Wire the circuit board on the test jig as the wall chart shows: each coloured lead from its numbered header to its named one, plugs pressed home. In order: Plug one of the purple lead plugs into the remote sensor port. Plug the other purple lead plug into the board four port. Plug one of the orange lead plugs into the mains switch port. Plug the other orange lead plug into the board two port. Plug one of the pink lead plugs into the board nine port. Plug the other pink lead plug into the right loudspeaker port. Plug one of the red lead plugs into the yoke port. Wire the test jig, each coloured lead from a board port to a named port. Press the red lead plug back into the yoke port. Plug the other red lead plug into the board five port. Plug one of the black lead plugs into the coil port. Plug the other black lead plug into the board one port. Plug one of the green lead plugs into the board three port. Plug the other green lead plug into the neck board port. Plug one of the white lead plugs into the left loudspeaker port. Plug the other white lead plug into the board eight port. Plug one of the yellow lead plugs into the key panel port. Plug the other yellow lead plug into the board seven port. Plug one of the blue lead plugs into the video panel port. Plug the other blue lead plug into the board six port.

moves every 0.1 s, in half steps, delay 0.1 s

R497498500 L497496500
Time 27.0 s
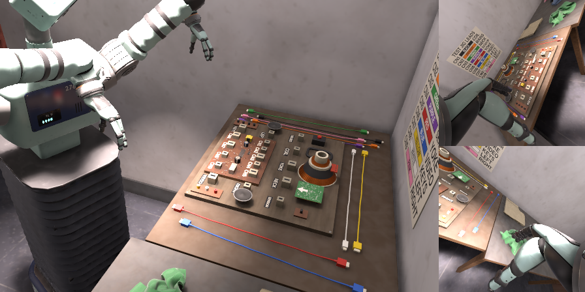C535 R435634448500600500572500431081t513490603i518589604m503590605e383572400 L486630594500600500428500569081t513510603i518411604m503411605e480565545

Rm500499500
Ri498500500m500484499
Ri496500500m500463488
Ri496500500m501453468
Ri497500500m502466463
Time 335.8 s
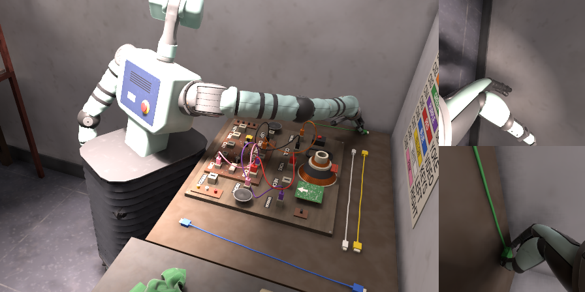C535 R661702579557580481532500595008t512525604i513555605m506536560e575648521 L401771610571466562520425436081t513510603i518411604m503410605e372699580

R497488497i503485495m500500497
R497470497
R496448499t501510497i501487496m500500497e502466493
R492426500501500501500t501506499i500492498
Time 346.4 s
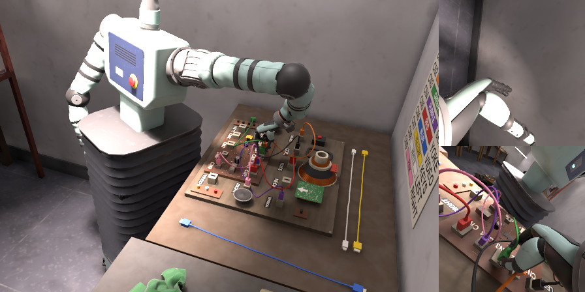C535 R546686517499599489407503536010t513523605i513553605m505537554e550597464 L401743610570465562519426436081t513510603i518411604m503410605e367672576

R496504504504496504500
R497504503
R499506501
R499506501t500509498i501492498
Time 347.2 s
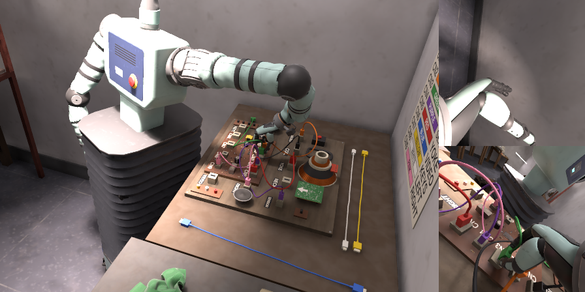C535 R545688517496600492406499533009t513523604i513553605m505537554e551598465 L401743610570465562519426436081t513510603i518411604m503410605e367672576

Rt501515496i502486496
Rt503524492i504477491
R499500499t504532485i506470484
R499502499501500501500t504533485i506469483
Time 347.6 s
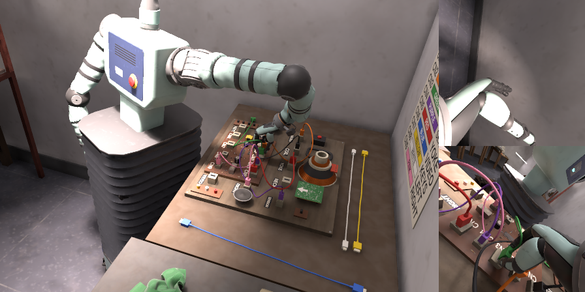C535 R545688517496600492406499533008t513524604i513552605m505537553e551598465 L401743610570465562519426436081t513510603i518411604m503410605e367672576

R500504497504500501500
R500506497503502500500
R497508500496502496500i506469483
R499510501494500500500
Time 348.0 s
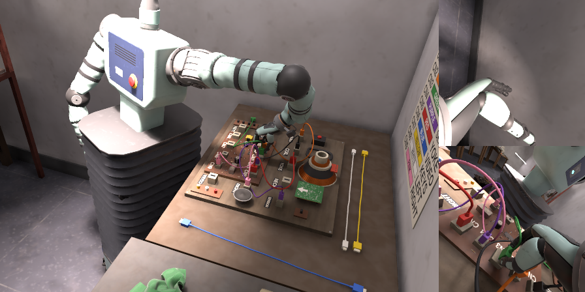C535 R545689517496600494406498534008t512525604i514552605m505537553e551598464 L401743610570465562519426436081t513510603i518411604m503410605e367672576

R503512500496500510500 L500498500
R504512499500500514500
R504512496507502513500
R500514494507502504500
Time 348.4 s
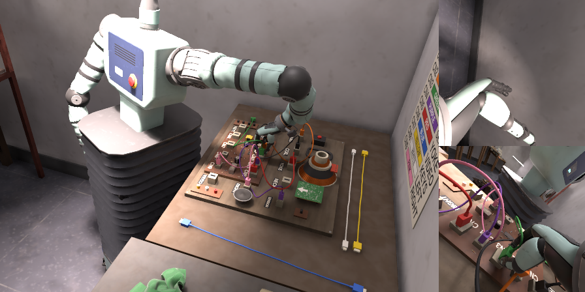C535 R546689517490599493406493534008t513525604i513552605m505537553e552600466 L401743610570465562519426436081t513510603i518411604m503410605e367672576

R496512496504500493500
R494510500499500487500
R494512503493498487500
R497512503492498497500
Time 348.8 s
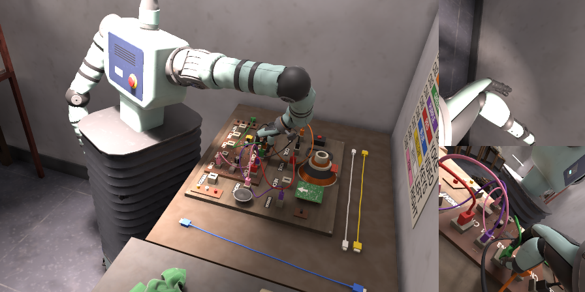C535 R545690517495600494406497535008t512524604i513552605m505537553e551599465 L401743610570465562519426436081t513510603i518411604m503410605e367672576

R501512501496498507500
R503512500500498508500
R500512500503498503500
R500512500503500497500
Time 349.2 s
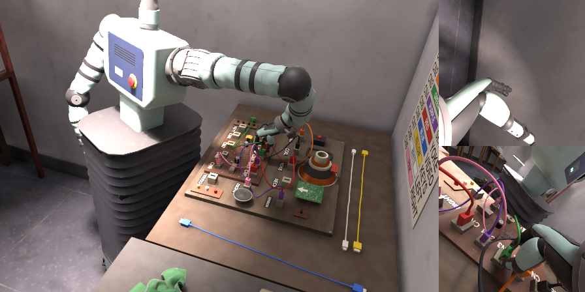C535 R545690517492599492406496534008t513524604i513551605m505537553e552600466 L401743610570465562519426436081t513510603i518411604m503410605e367672576

hold
hold
R500506500t504534484i506470484 L501498501499500501500
R499502501t502527490i504477490m500500501
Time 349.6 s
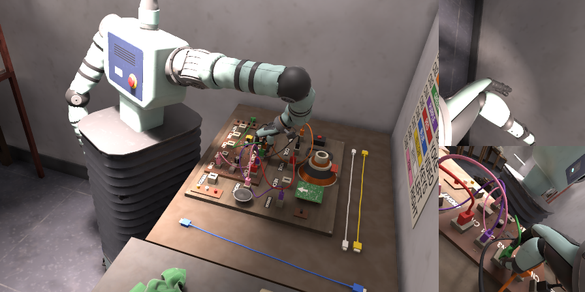C535 R545690517494600493406497534008t513523605i513551605m505537553e552600465 L401743610570465562519426436081t513510603i518411604m503410605e367672576

R499500501t501510497i501494498m500498503
R497496500t500495500i499509501m500498506
R497480500t500493500i499511500m500500507
R500458500t499493500i499511500m500501506
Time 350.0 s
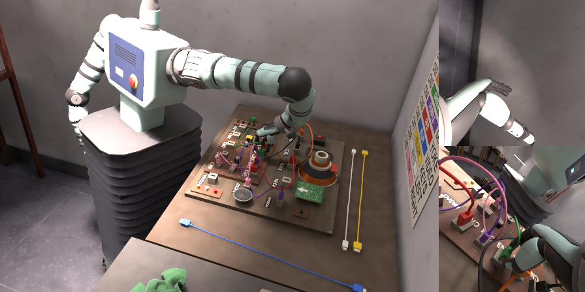C535 R545690517494600493406496534012t513521604i513556605m505535557e551599465 L401743610571466562520426436081t513510603i518411604m503410605e366671576

R500424503i500505500m500501503
R500396508503500500500t500499500i500501500m500500502
R498384518506498500500i500499500m500500501
R497382531507498499500
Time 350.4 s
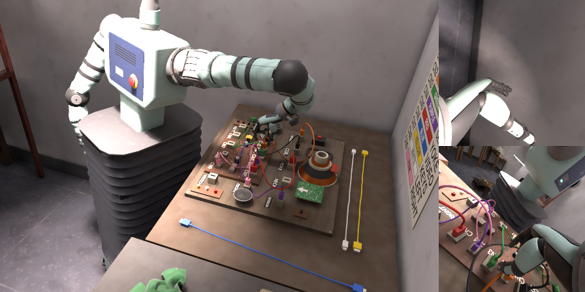C535 R546671518494600495406497534021t513516604i513563605m505536562e545590460 L401743610571466562520426436081t513510603i518411604m503410605e366671576

R498388549513498496500
R498402569517496495500
R497434592523494492500 L500498500
R497466612528494492500
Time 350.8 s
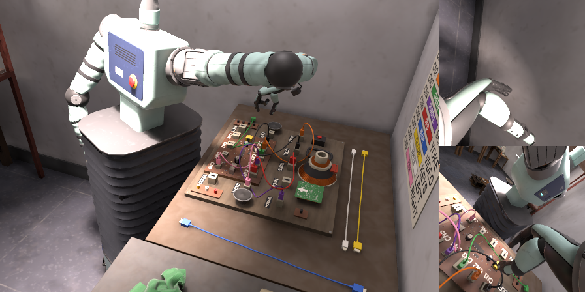C535 R545649531499600505405498531020t513516605i513563605m505536562e545587461 L401743610571466562520426436081t513510603i518411604m503410605e366671576

R497486620531494492500e549514556
R498496622533496491500
R498500622533496491500
R496510619533496491500
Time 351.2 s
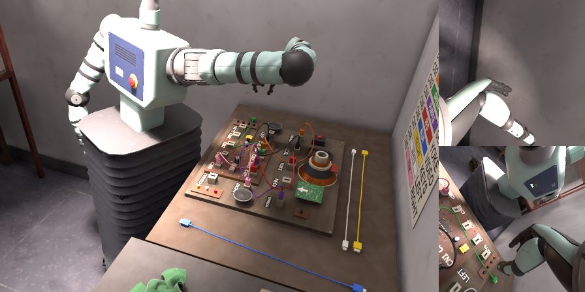C535 R546647557505596527403498526020t513516605i513563605m505536562e556592475 L401743610571466562520426436081t513510603i518411604m503410605e366671576

R496536610531496489500
R497564598528496492500
R497588581524496493500
R499604565521498493500
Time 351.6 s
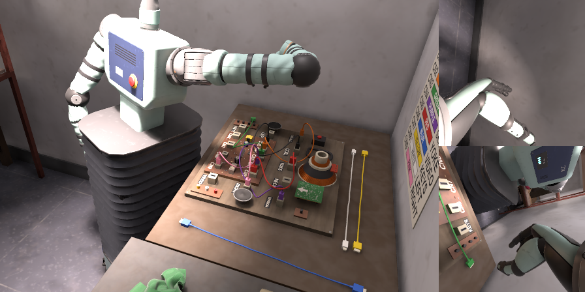C535 R545657581509588546402499522020t513516605i513563605m505536562e564603490 L401743610571466562520425436081t513510603i518411604m503410605e366671576

R498610552520498495500
R497608542516498496500
R495592530513500496500
R497570517509500497500
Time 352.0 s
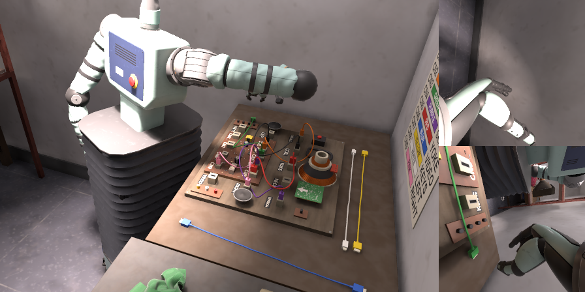C535 R545681592510582557402499519020t513516605i513563605m505536562e565620498 L401743610571466562520425436081t513510603i518411604m503410605e366671576

R498544507
R499522501
hold
hold
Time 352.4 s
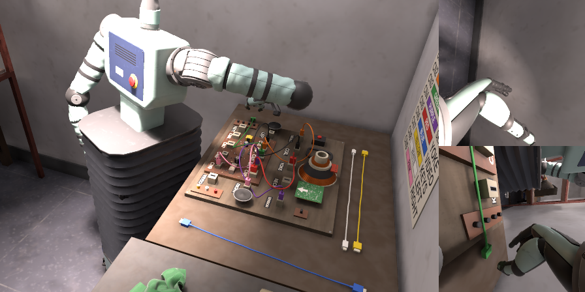C535 R545690594511580559402499519020t513516605i513563605m505536562e564624500 L401743610571466562520426436081t513510603i518411604m503410605e366671576

R497498500501500499500
hold
hold
R500518500499500499500
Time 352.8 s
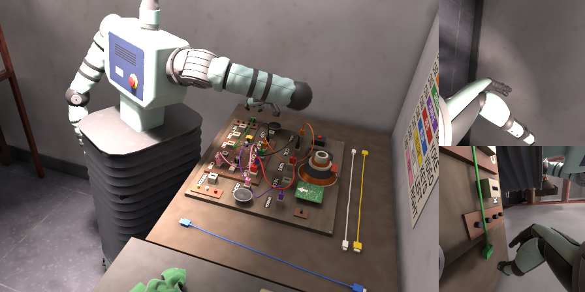C535 R545690594511580560402499519020t513516605i513563605m505536562e564625500 L401743610571466562520426436081t513510603i518411604m503410605e366671576

R501538499
R500542500
R499538499
R499526499
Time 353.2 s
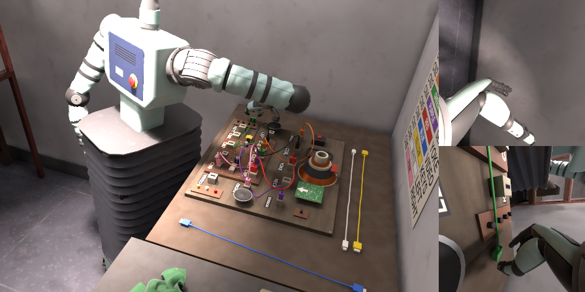C535 R545698594511580559402500519020t513516605i513563605m505536562e563630501 L401743610571466562520425436081t513510603i518411604m503410605e366671576

R500514500
hold
hold
hold
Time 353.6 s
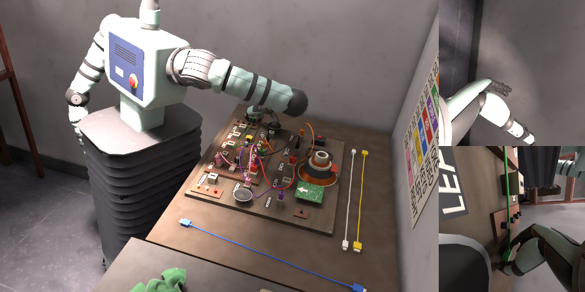C535 R546701594511580559402500519020t513516605i513563605m505536562e563632502 L401743610571466562520426436081t513510603i518411604m503410605e366671576

R500498497499496499500t500505500i500496500
R500498497500494500500
R499496499500496500500t500505500i500496500
Rt500504500i500496500
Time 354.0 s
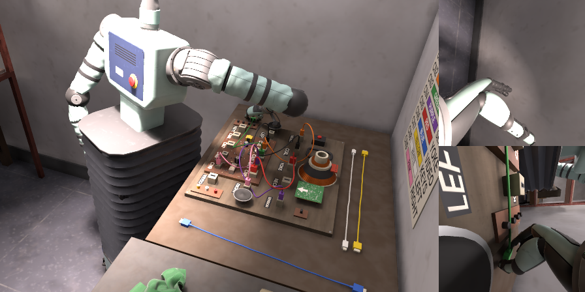C535 R546701594510580559401500516014t513521605i513559605m505536562e563632502 L401743610571466562520426436081t513510603i518411604m503410605e366671576

Rt500504500i500496500
Rt500504500i500495500
Rt500504500i500495500
Rt500502499i500497499
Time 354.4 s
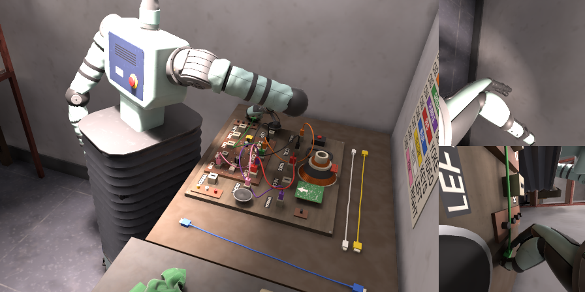C535 R546701594510580559401500516009t513524605i513556606m505536562e563632502 L401743610571466562520426436081t513510603i518411604m503410605e366671576

Rt500507498i501493498m500500498
Rt501513496i502488496m500500497
Rt501513496i502488496
Rt501514496i502487496m500500497
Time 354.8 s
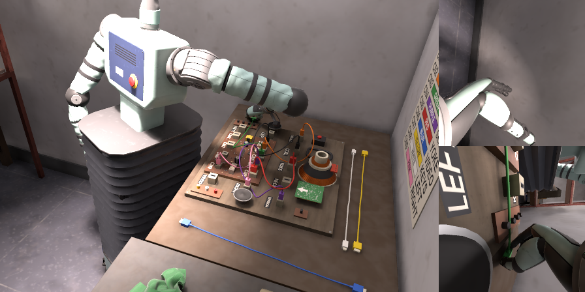C535 R546701594510580559401500516008t513525604i513555605m505536560e563632502 L401743610571466562520426436081t513510603i518411604m503410605e366671576

R499488499
R499476499t501513496m500500497
R499456499
R500436494
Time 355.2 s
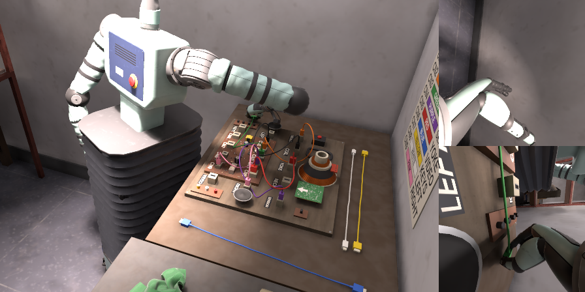C535 R546696593510580559401501516008t513525604i513554605m505536557e564628501 L401743610571466562520426436081t513510603i518411604m503410605e366671576

R502416487m500500497e509440480
R503402480499500501500
R506394472496500501500
R509392466496500501500
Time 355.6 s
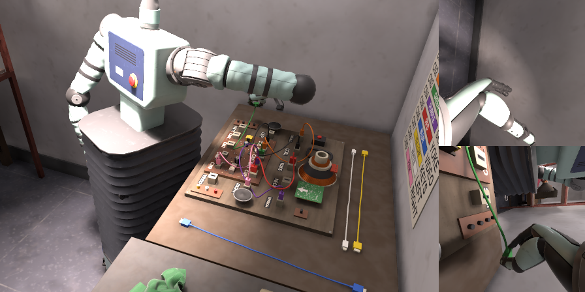C535 R547676589510581558401501517008t513525604i513554605m505536554e565614495 L401743610571466562520426436081t513510603i518411604m503410605e367671576

R509394461496500501500m500501499
R510398456493500501500
R515408444491500503500
R518420430491502503500
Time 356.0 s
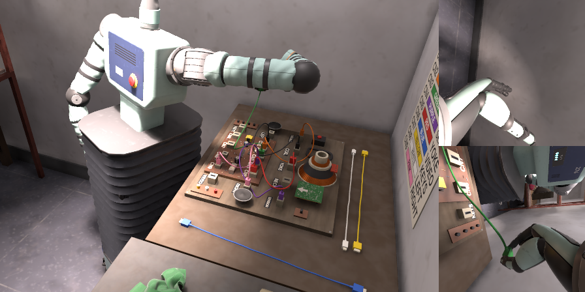C535 R550654578510584554402501518006t513527604i514553605m505537553e561600483 L401743610571466562520426436081t513510603i518411604m503410605e367671576

R521444415490502504500
R525466403487502504500
R527484399486502503500
R527494396486502503500
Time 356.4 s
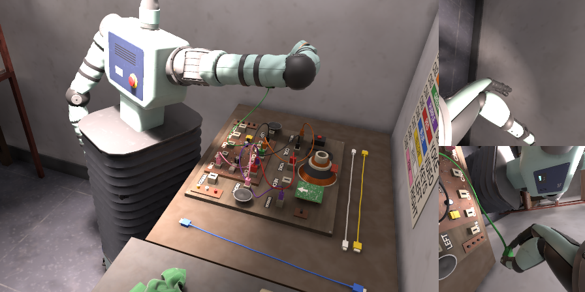C535 R555646558510588547402501520006t513527604i514553605m505537553e552592469 L401743610571466562520426436081t513510603i518411604m503410605e367671576

R525496394484502504500
R524496396484502504500
R524498396484502504500
R523498394483504503500
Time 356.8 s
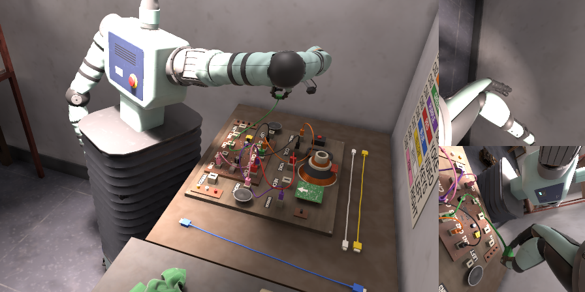C535 R561646534508592537402500522006t513527604i514553605m505537553e542586458 L401743610571466562520426436081t513510603i518411604m503410605e367671576

R521496393482504504500
R520496394480504505500
R517498394479504504500e468488481
R514498394477504505500
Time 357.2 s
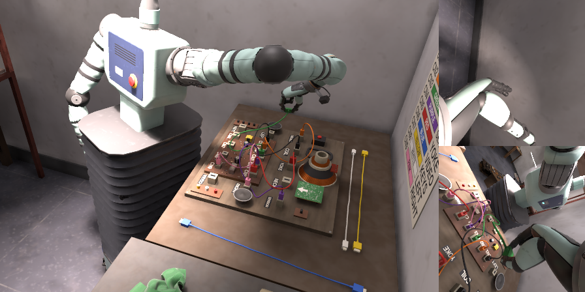C535 R565646509507597524403500525006t513527604i514553605m505537553e533581452 L401743610571466562520426436081t513510603i518411604m503410605e367671576

R510500395474504508500
R506508397472506508500
R498532409470506507500
R491560422470506507500
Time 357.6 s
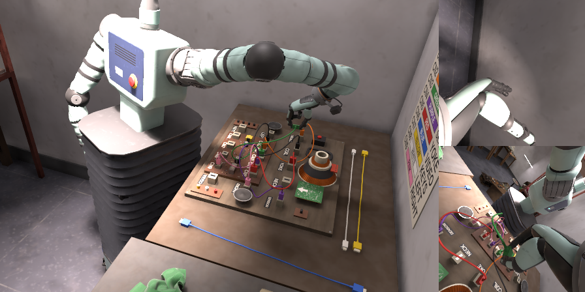C535 R566650487502600506404500530006t513527604i514553605m505537553e529579451 L401743610571466562520426436081t513510603i518411604m503410605e367671576

R487582443472506508500
R484594460474506508500
R485598476479504507500
R486594488484502504500
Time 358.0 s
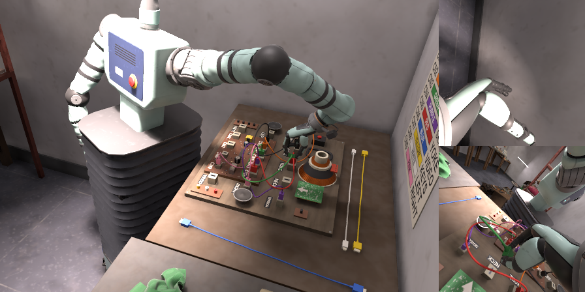C535 R562670476495599488406499534006t513526604i513553605m505537553e536584454 L401743610571466562520426436081t513510603i518411604m503410605e367671576

R490574496490502501500
R493552498494502500500
R497528500
R499512501
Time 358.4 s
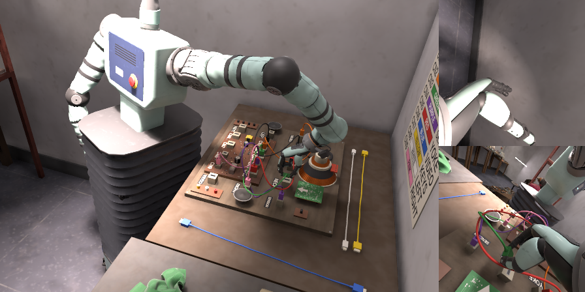C535 R561683475493598483406500535007t513526604i513554605m505537553e540589456 L401743610571466562520426436081t513510603i518411604m503410605e366671576

hold
hold
hold
hold
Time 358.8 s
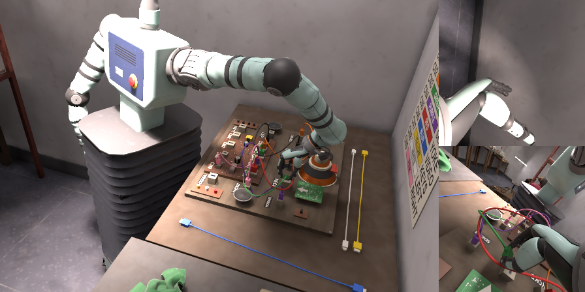C535 R561684475494598483406500535008t513526604i513554605m505537553e541590456 L401743610571466562520426436081t513510603i518411604m503410605e366671576

hold
R500498503
hold
R500496503
hold
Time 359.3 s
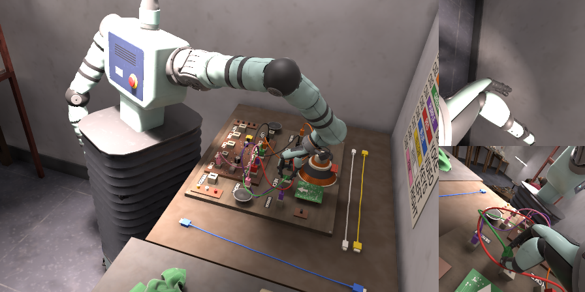C535 R561684475494598483406500535008t513525604i513555605m505537553e541591456 L401743610571466562520426436081t513510603i518411604m503410605e366671576

hold
hold
hold
hold
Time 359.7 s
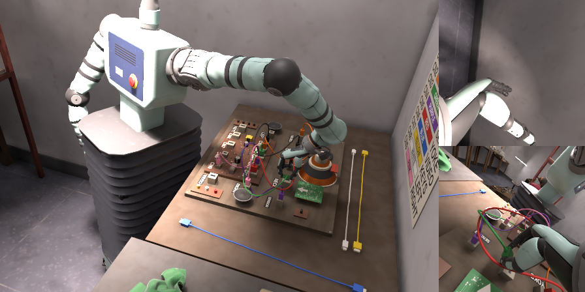C535 R561684475494598483406500535008t513525604i513555605m505537553e541590456 L401743610571466562520426436081t513510603i518411604m503410605e366671576

hold
hold
hold
hold
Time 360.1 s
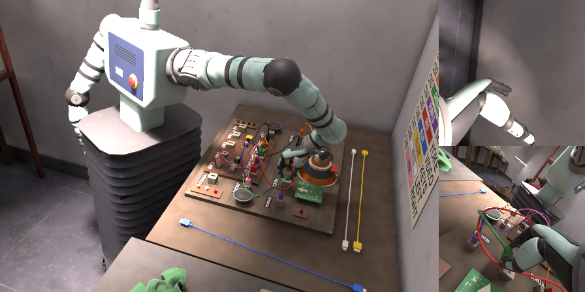C535 R561684475494598483406500535008t513525604i513555605m505537553e541590456 L401743610571466562520426436081t513510603i518411604m503410605e366671576

hold
hold
hold
hold
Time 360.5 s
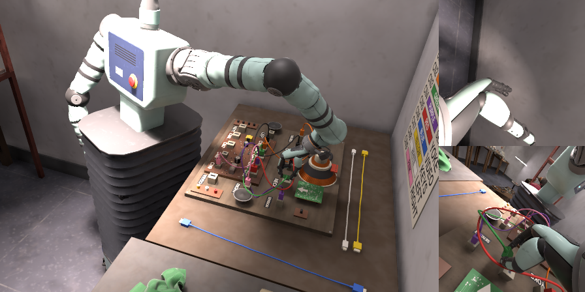C535 R561684475494598483406500535008t513525604i513555605m505537553e541590456 L401743610571466562520426436081t513510603i518411604m503410605e366671576

hold
hold
hold
hold
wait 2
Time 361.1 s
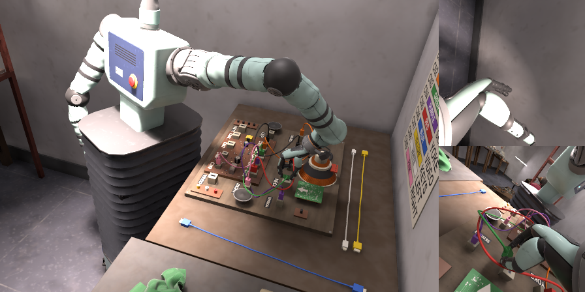C535 R561684475494598483406500535008t513525604i513555605m505537553e541590456 L401743610571466562520426436081t513510603i518411604m503410605e366671576

hold
hold
hold
hold
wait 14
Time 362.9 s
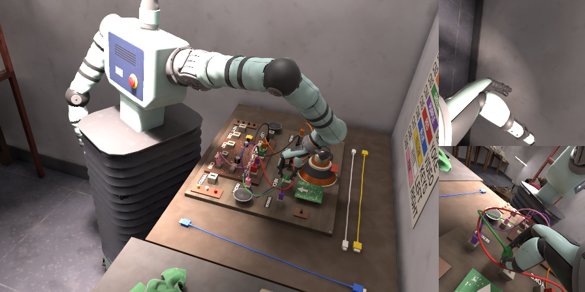C535 R561684475494598483406500535008t513525604i513555605m505537553e541590456 L401743610571466562520426436081t513510603i518411604m503410605e366671576

hold
R499498501497500500500
R500500506484500501500
R500500508470502504500
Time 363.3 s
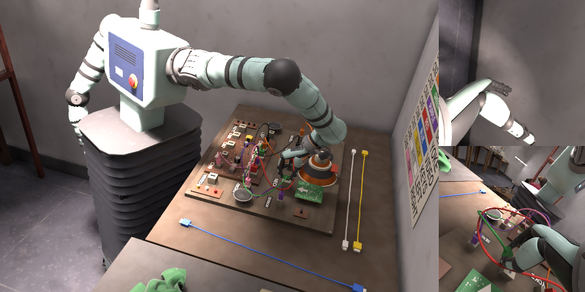C535 R561684476494597478406502535008t513525604i513555605m505537553e542591456 L401743610571466562520426436081t513510603i518411604m503410605e366671576

R501500510466504505500
R503502509465504504500
R501504507465502504500
R500504508467502504500
